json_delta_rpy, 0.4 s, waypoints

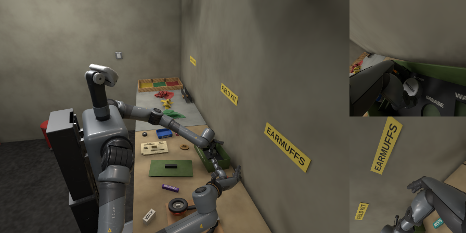R 497 -319 1106, 51 86 4, 81 -46 -36, 96, tips 17 -13 122, 29 106 123, 6 107 125, -18 107 121. L 708 59 845, 0 0 -100, -73 -68 0, 29, tips 17 -15 124, 26 -76 125, 6 -45 64, -14 -43 56. Base. Camera 28 -810 1709, 36 80 -48, 91 -42 -1

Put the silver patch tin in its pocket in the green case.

{"right": {"position": {"x": 0.0, "y": 0.5, "z": 0.0}, "thumb": {"thumb_x": 0.0, "thumb_y": 0.1, "thumb_z": 0.0}, "index": {"index_x": 0.0, "index_y": -0.1, "index_z": 0.0}, "middle": {"middle_x": 0.0, "middle_y": -0.1, "middle_z": 0.0}, "ring": {"ring_x": 0.0, "ring_y": -0.1, "ring_z": 0.0}}, "left": {"position": {"x": 0.3, "y": 0.4, "z": -7.7}, "rotation": {"roll": 0.7, "pitch": 0.2, "yaw": 0.0}, "grip": 0.14, "thumb": {"thumb_x": 2.8, "thumb_y": -20.1, "thumb_z": -3.1}, "index": {"index_x": -2.0, "index_y": 19.1, "index_z": -4.1}, "middle": {"middle_x": 0.0, "middle_y": 0.4, "middle_z": 0.3}, "ring": {"ring_x": 0.1, "ring_y": 0.0, "ring_z": -0.1}}, "base": {"forward": -0.2, "left": 0.0, "turn_left": 0.0}}
